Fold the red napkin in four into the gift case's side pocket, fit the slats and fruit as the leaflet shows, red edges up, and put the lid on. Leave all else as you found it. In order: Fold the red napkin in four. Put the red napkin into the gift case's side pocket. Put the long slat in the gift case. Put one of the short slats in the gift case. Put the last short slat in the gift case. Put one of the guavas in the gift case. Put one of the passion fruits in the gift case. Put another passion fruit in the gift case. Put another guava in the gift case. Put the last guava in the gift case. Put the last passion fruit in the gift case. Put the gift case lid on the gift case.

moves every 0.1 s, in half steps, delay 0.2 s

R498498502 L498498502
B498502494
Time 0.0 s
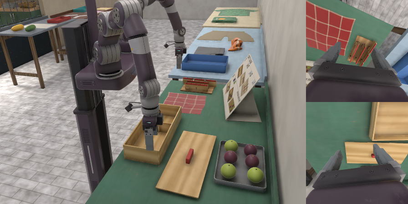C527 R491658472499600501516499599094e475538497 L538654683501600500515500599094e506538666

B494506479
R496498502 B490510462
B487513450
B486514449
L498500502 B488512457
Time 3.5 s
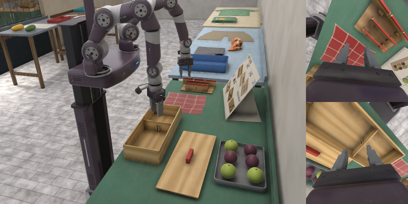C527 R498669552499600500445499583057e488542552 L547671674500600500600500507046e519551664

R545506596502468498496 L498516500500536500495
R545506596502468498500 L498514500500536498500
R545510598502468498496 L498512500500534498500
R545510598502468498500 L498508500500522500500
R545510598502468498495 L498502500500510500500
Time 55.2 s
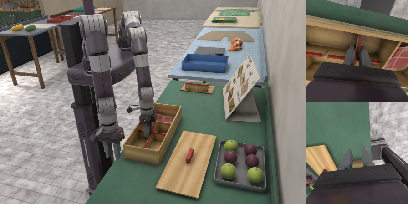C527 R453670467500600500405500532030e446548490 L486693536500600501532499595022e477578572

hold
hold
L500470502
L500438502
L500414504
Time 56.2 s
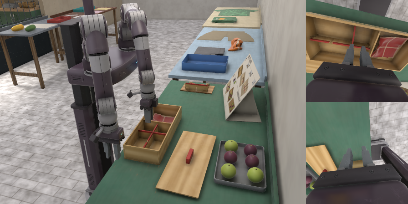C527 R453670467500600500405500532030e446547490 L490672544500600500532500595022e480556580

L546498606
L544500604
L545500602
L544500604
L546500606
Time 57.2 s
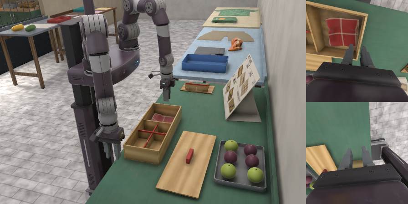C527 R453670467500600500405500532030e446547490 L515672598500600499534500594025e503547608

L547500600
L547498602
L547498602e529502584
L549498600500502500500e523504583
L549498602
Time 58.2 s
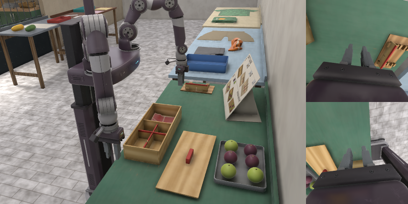C527 R453670467500600500405500532030e446548490 L540672651500600499535501594028e520548649

L547500602
L545500602502502498500
L540500589
L532500572
L519500546
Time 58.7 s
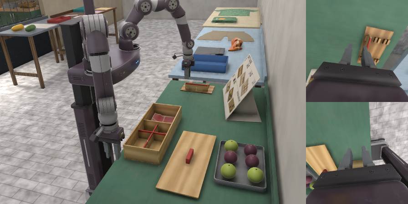C527 R453670467500600500405500532030e446548490 L552672676500600499535500594031e522553666

L508500521
L503498512
L501498508
L501498506
hold
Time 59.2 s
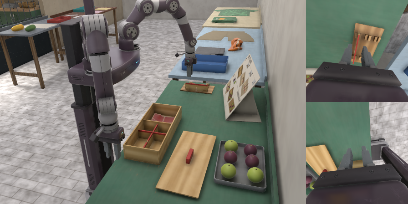C527 R453670467500600500405500532030e446548490 L555672683500600500535500594031e522555669

hold
hold
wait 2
L511520495
L521540490
L523554491
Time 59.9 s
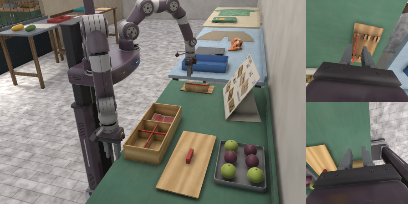C527 R453670467500600500405500532030e446547490 L557674683501600500535499594031e523557669

L521556492
L513554495
L504548498
L500540500
L498530500
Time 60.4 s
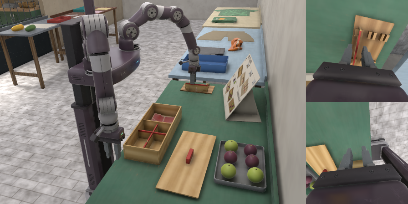C527 R453670467500600500405500532030e446547490 L562688681500600500535500594031e528571669

L498516500
hold
hold
L498498502500500500469
hold
hold
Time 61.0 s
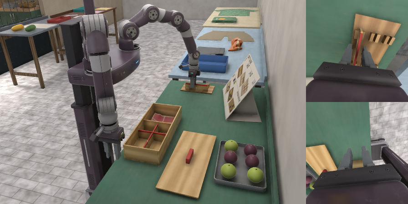C527 R453670467500600500405500532030e446547490 L562692681500600500535500594031e529575669

hold
hold
hold
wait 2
L498494500
L498478500
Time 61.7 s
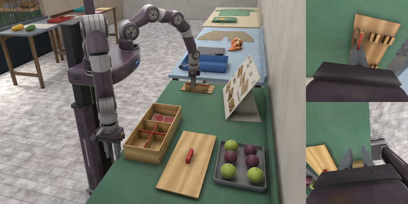C527 R453670467500600500405500532030e446547490 L562692681500600500535500594004e529575669

L498460502
L498444502
L498434500
L500422500
L500418500
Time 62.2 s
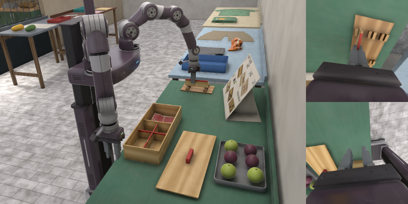C527 R453670467500600500405500532030e446547490 L561681681501600501535499594004e527565668

L498436500
L498458500
L498480502
L500494502
hold
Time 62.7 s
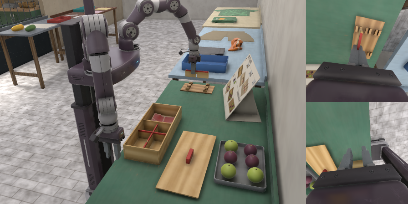C527 R453670467500600500405500532030e446548490 L561667681500600500535499594004e524554667

hold
L488492482
L478482461
L465474436500502500500
L455470418500504500500
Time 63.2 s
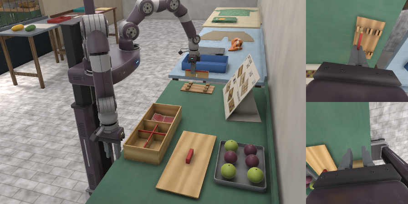C527 R453670467500600500405500532030e446547490 L560666677501600501535499594004e523551664

L450470408500504502500
L451474406498504502500
L451484406
L450490408498502502500
L450496408498504502500
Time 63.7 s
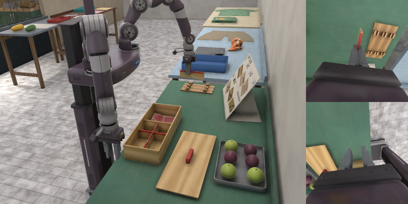C527 R453670467500600500405500532030e446547490 L548659653501600501538498592004e516540649

L451498406
L450500408498504500500
L450498408
L450500408498504502500
L452500408
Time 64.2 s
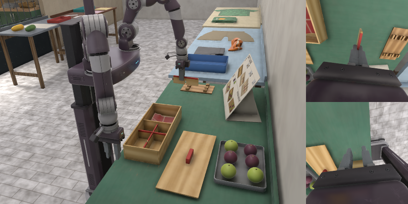C527 R453670467500600500405500532030e446547490 L535659628501600502541498591004e511537632

L451500406498504502500
L451500406
L451500406498504502500
L450498408
L450498408498504502500
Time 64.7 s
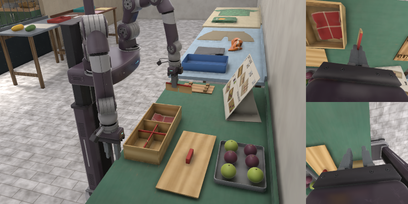C527 R453670467500600500405500532030e446547490 L522659602501600502544498590004e503537615

L450500408
L453500406496502500500
L453500406496504500500
L451500404498504502500
L451500406498504502500
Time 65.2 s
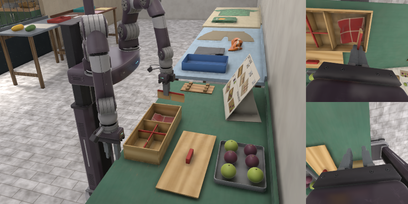C527 R453670467500600500405500532030e446547490 L510659577501600501547498589004e492539600

L451500404
L451500406498502502500
L451500406498504502500
L451498404
L451500404498504500500
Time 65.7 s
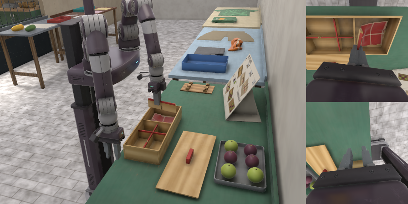C527 R453670467500600500405500532030e446547490 L497660551500600501549499587004e482545587

L451506406
L451524406498504500500
L454538412
L464540431
L475532455496502502500
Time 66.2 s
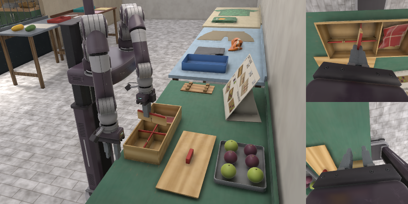C527 R453670467500600500405500532030e446547490 L484664526501600502552498586004e474559574

L485520474
L493510487
L495506493
L495504493
hold
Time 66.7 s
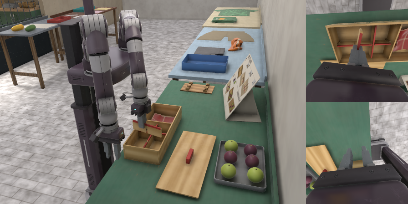C527 R453670467500600500405500532030e446547490 L481670519500600500552500585004e472567570

hold
L500498502
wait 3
L498502500
L498510500
L500518502
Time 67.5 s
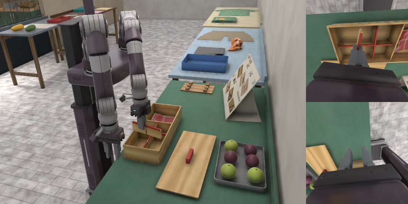C527 R453670467500600500405500532030e446547490 L480670518500600500552500585004e472568570

L500522504500498500500
L498522502500494500500
L496518500500484500500
L496514498498474500500
L496512498498472498500
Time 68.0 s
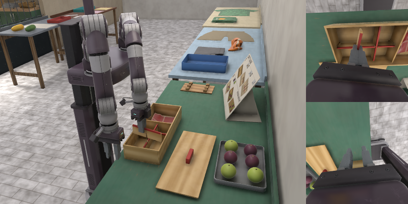C527 R453670467500600500405500532030e446547490 L480676517500600501549499587004e472573569

L496510498500476498500
L498510500500486500500
L500512502
L500516504
L498520504
